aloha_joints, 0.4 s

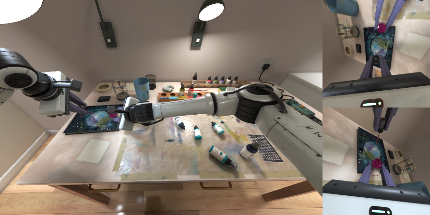R joints 86 5 -102 90 -143 37 24, 533 212 74, 51 66 -55, 83 -20 52, 32. L joints 57 57 -36 121 57 -105 147, 504 322 152, 51 12 -85, -83 -19 -52, 23. Torso joints 264. Base. Head -2 42. Camera 154 -3 460, 74 -3 -67, -3 -100 0
[0.995, 0.992, -0.636, 2.120, 0.993, -1.839, 2.560, 0.18, 1.500, 0.089, -1.781, 1.566, -2.503, 0.640, 0.415, 0.25, 0.264, 0.000, 0.000, 0.000, -0.034, 0.732]

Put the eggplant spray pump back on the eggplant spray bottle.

[0.992, 0.971, -0.473, 2.135, 1.268, -1.799, 2.574, 0.13, 1.500, 0.090, -1.780, 1.567, -2.504, 0.640, 0.415, 0.20, 0.264, 0.000, 0.000, 0.000, -0.032, 0.731]
